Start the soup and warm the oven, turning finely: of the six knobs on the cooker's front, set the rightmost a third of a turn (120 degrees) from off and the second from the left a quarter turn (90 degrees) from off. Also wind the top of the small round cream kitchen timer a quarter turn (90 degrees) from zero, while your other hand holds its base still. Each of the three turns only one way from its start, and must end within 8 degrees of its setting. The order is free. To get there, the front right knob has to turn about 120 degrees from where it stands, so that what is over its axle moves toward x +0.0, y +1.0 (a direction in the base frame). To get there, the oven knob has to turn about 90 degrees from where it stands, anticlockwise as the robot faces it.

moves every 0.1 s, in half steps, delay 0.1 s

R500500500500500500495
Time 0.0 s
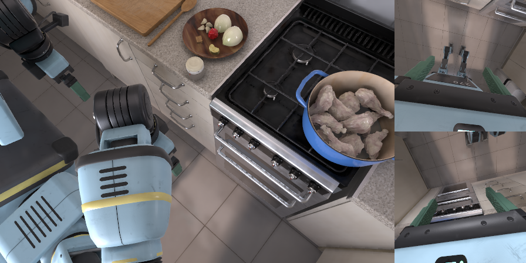C565 R465635294500600499425501567110e470590218 L407631342500600500575501433110e358592400

R509512503504512501500
R526530511508530503489
R546548519513552505500
R565562521516570508491
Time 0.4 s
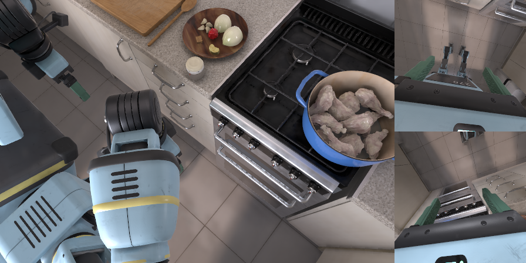C565 R470641297498600505442495581095e473594217 L407631342500600500575501433110e358592400

R578566519520580509500
R584564515524582511492
R586560509526580511500
R588558504526578509494
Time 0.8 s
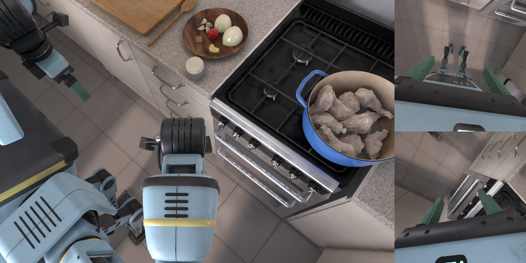C565 R488655300498597523500477597078e477608211 L407631342500600500575501433110e358592400

R577548500525566507500e510588465
R560536498523552506500e504578472
R549528500520544505500e494540476
R549530498520542505494e478484479
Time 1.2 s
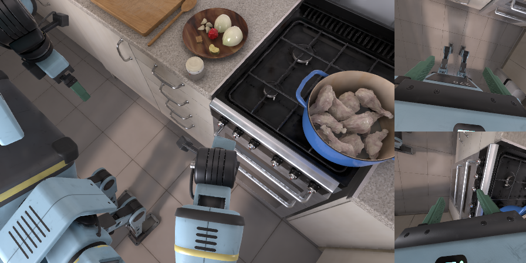C565 R502664300506592538541463583072e478623205 L407631342500600500575501433110e358592400

R560536494525550507500e464456475
R570540489533558510494e464464475
R576544484539560510500e471474481
R576544483542558508495e478484484
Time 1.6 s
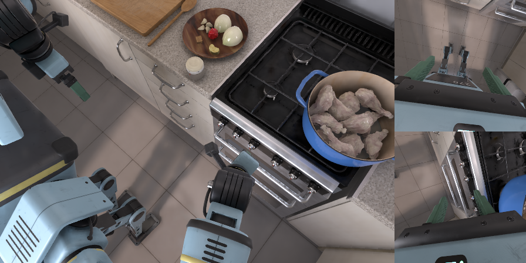C565 R516673298519582554572451549060e472616200 L407631342499600500575501433110e358592400

R573546479543554509500
R569544478545550510495
R561540477542542508500
R554536481538536507500
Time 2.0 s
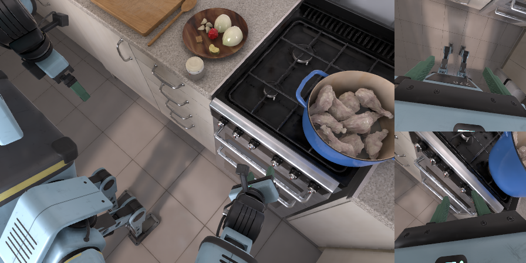C565 R531683294536564568586449502050e470616199 L407631342500600500575501433110e358592400

R552534480538532507495e518496521
R556540475544532507500e524510521
R562546469552534508496e524546509
R567550462557534507500
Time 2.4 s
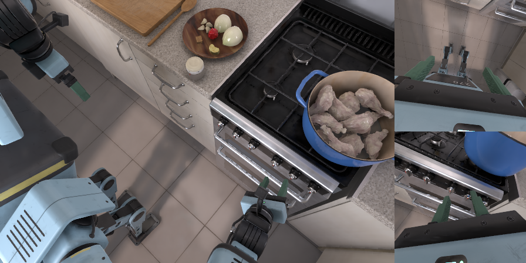C565 R543692289551543574585461464041e475621202 L407631342500600500575501433110e358592400

R565552460559528508495
R563554459559522506500
R556556461557518506500
R544548465547514504500
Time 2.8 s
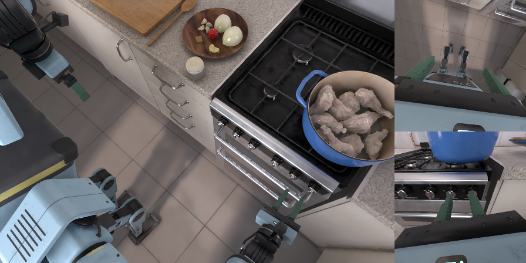C565 R557704280563512576577488438036e480641205 L407631342500600500575501433110e358592400

R533536473535510502500
R518518485519504500500
R506504496506502500497
hold
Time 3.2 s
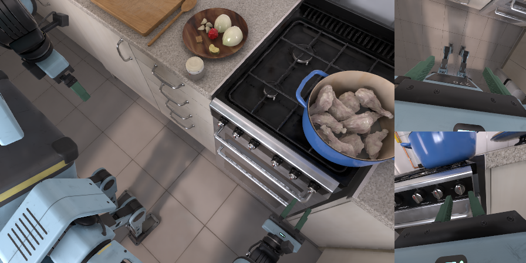C565 R561709276566500575575500434033e482651208 L407631342500600500575501433110e358592400

hold
hold
hold
R511502517500500500497
R522504533500500500495
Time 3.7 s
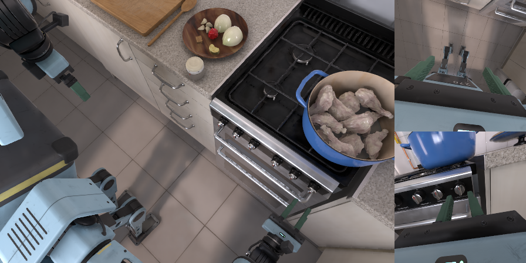C565 R562709276567500575575500433030e482652208 L407631342500600500575501433110e358592400

R530504540
R531502539
R523502530
R515500518
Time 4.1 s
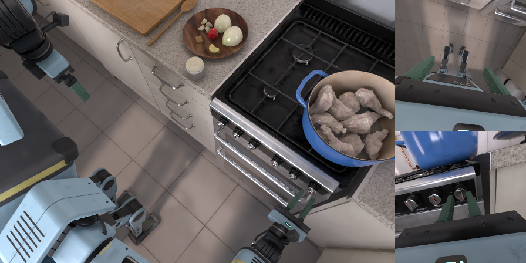C565 R568709285566500575575500434028e483659213 L407631342499600500575501433110e358592400

hold
R502500501500500500497
hold
R500500500500500500472
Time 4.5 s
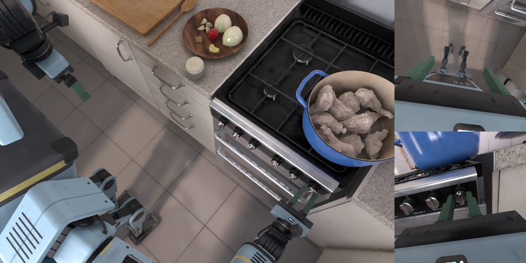C565 R569709286566500575575500434025e483659213 L407631342500600500575501433110e358592400

hold
hold
hold
R499500502493500491500
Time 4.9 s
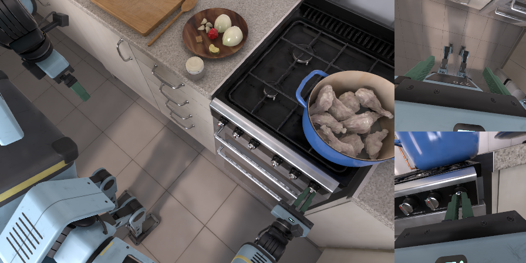C565 R569709286566500575575500434009e483659213 L407631342499600500575501433110e358592400

R499502502478500477500
R499502502463500459500
R499502502450500444500
R500500500442500435500
